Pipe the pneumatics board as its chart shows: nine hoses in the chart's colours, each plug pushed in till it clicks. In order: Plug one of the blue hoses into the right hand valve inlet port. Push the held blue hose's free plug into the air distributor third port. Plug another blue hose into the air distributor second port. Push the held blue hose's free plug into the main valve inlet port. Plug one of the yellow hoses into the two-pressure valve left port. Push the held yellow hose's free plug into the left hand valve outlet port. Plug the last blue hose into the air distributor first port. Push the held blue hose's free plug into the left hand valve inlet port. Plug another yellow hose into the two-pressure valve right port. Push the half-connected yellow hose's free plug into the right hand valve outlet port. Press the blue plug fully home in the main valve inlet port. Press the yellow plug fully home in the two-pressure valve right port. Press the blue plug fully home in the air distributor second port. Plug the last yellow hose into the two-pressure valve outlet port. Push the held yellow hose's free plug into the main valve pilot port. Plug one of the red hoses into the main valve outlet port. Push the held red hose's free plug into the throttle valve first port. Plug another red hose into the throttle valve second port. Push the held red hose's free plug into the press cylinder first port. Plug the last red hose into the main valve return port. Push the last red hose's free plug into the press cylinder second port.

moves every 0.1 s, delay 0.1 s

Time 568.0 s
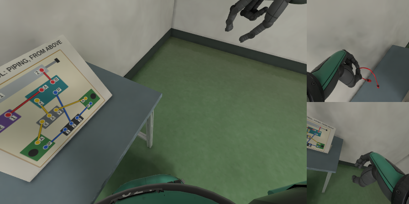C554 R556545342470595505434475570031t515524624i524569625m506570625r490540566l479539560e625524251 L338503320499599513558511419000t517462607i519449608m506455563r490457556l478458551e374517236 E489549

L535470506503508501500
L542483508504509501500
L547493509504510501500
L550498509504511500500
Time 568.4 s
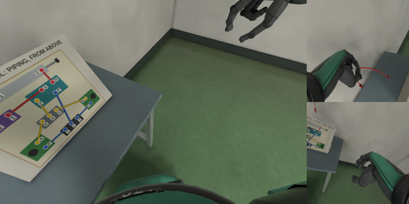C554 R556545342470595505434475570031t515524624i524569625m506570625r490540566l479539560e625524251 L354491323499598518547516413000t517462607i519449608m506455563r490457556l478458551e375513240 E489549

L551500509505511500500e497505494
L549500509505511500500
L540500507504509500500
L529501505503507500500
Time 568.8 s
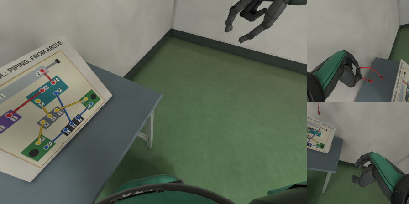C554 R556546343470595505434475570031t515524624i524569625m506570625r490540566l479539560e625524251 L376492327501597525533523408000t517462607i519449608m506455563r490457556l478458551e374515239 E489549

L515501503
L504501501
hold
hold
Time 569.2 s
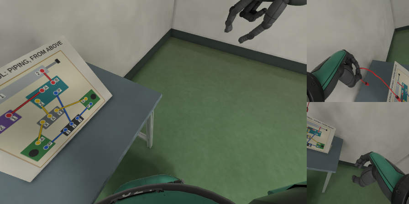C554 R556546343470595505434475570031t515524624i524569625m506570625r490540566l479539560e625524251 L382492328503596527528525407000t517462607i519449608m506455563r490457556l478458551e374516239 E489549

hold
hold
hold
hold
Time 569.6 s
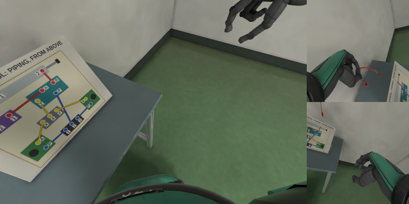C554 R556546343470595505434475570031t515524624i524569625m506570625r490540566l479539560e625524251 L382492328503596527528525407000t517462607i519449608m506455563r490457556l478458551e374516239 E489549

hold
hold
hold
hold
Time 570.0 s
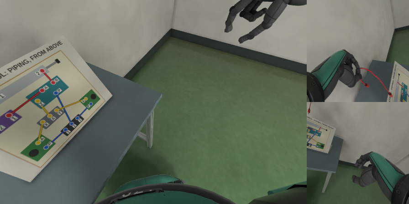C554 R556546343470595505434475570031t515524624i524569625m506570625r490540566l479539560e625524251 L381492328503596527529525407000t517462607i519449608m506455563r490457556l478458551e374516239 E489549

hold
hold
hold
hold
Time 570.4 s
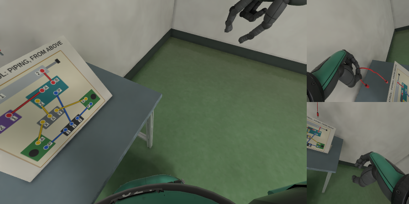C554 R556546343470595505434475570031t515524624i524569625m506570625r490540566l479539560e625524251 L381492328503596527529525407000t517462607i519449608m506455563r490457556l478458551e374516239 E489549

hold
hold
hold
hold
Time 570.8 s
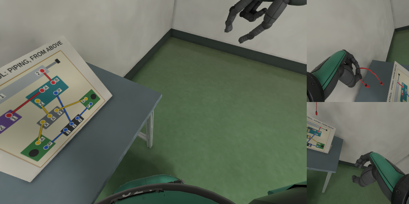C554 R556546343470595505434475570031t515524624i524569625m506570625r490540566l479539560e625524251 L381492328503596527529525407000t517462607i519449608m506455563r490457556l478458551e374516239 E489549

hold
hold
hold
hold
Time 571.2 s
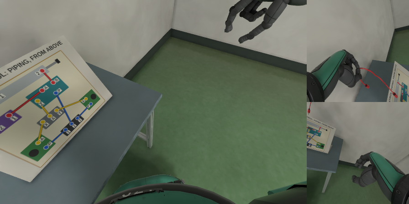C554 R556546343470595505434475570031t515524624i524569625m506570625r490540566l479539560e625524251 L381492328503596527529525407000t517462607i519449608m506455563r490457556l478458551e374516239 E489549

hold
hold
hold
hold
